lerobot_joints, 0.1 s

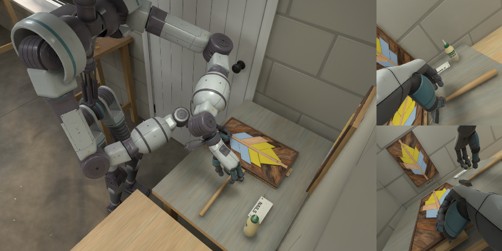R joints 23 11 -58 102 -48 -61 141, 608 167 890, 67 62 -40, 70 -71 7, 0, tips 25 51 133, 28 65 135, 9 56 81. L joints 78 22 -92 101 25 -75 77, 684 -100 935, 13 5 -99, -97 19 -12, 30, tips 21 -33 153, 34 -83 154, 9 -84 154. Torso joints 557. Base. Camera 787 -750 1897, -27 63 -73, 90 43 3
{"right_j1.pos": 22.9, "right_j2.pos": 10.8, "right_j3.pos": -57.8, "right_j4.pos": 101.9, "right_j5.pos": -48.1, "right_j6.pos": -60.7, "right_j7.pos": 141.1, "right_grip.pos": 0, "right_thumb_x.pos": 25.2, "right_thumb_y.pos": 50.6, "right_thumb_z.pos": 132.7, "right_index_x.pos": 27.8, "right_index_y.pos": 64.8, "right_index_z.pos": 135.4, "right_middle_x.pos": 8.9, "right_middle_y.pos": 55.7, "right_middle_z.pos": 80.9, "left_j1.pos": 78.2, "left_j2.pos": 22.0, "left_j3.pos": -92.1, "left_j4.pos": 100.7, "left_j5.pos": 24.7, "left_j6.pos": -74.5, "left_j7.pos": 76.8, "left_grip.pos": 25, "left_thumb_x.pos": 21.2, "left_thumb_y.pos": -32.5, "left_thumb_z.pos": 153.3, "left_index_x.pos": 33.8, "left_index_y.pos": -82.9, "left_index_z.pos": 154.3, "left_middle_x.pos": 9.0, "left_middle_y.pos": -83.5, "left_middle_z.pos": 154.4, "t1.pos": 557.0, "forward.pos": 0.0, "left.pos": 0.0, "turn_left.pos": 0.0}

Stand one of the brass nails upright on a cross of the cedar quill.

{"right_j1.pos": 22.9, "right_j2.pos": 10.8, "right_j3.pos": -57.9, "right_j4.pos": 101.7, "right_j5.pos": -48.6, "right_j6.pos": -60.6, "right_j7.pos": 141.4, "right_grip.pos": 0, "right_thumb_x.pos": 24.8, "right_thumb_y.pos": 53.4, "right_thumb_z.pos": 131.7, "right_index_x.pos": 28.5, "right_index_y.pos": 62.2, "right_index_z.pos": 134.0, "right_middle_x.pos": 8.9, "right_middle_y.pos": 55.2, "right_middle_z.pos": 81.2, "left_j1.pos": 76.6, "left_j2.pos": 21.6, "left_j3.pos": -93.3, "left_j4.pos": 98.9, "left_j5.pos": 22.5, "left_j6.pos": -72.6, "left_j7.pos": 77.7, "left_grip.pos": 26, "left_thumb_x.pos": 21.8, "left_thumb_y.pos": -32.3, "left_thumb_z.pos": 153.2, "left_index_x.pos": 33.8, "left_index_y.pos": -83.2, "left_index_z.pos": 154.5, "left_middle_x.pos": 8.9, "left_middle_y.pos": -84.0, "left_middle_z.pos": 154.5, "t1.pos": 556.7, "forward.pos": 0.0, "left.pos": 0.0, "turn_left.pos": 0.0}
